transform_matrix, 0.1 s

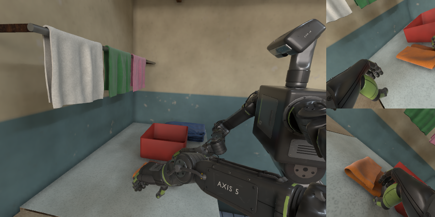R 431 -40 26, 42 2 -91, 91 4 42, 39, tips 15 20 124, 21 74 125, 4 74 126, -13 75 121, -28 76 110. L 481 259 121, 18 -23 -96, -90 37 -26, 40, tips 15 -19 124, 21 -74 125, 4 -74 125, -13 -75 121, -28 -76 110. Base. Camera 347 701 487, 23 -95 -21, -97 -24 4
right matrix: -0.047 0.906 0.420 0.431 0.999 0.044 0.017 -0.040 -0.004 0.420 -0.907 0.026; gripper: 0.039; thumb: 0.015 0.020 0.124; index: 0.021 0.074 0.125; middle: 0.004 0.074 0.126; ring: -0.013 0.075 0.121; little: -0.028 0.076 0.110
left matrix: -0.409 -0.895 0.179 0.481 -0.902 0.365 -0.232 0.259 0.142 -0.256 -0.956 0.121; gripper: 0.040; thumb: 0.015 -0.019 0.124; index: 0.021 -0.074 0.125; middle: 0.004 -0.074 0.125; ring: -0.013 -0.075 0.121; little: -0.028 -0.076 0.110
base: 0.000 0.000 0.000

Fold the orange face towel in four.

right matrix: -0.048 0.906 0.421 0.436 0.999 0.045 0.017 -0.040 -0.003 0.422 -0.907 0.026; little: -0.028 0.076 0.109
left middle: 0.004 -0.075 0.125; little: -0.028 -0.077 0.110
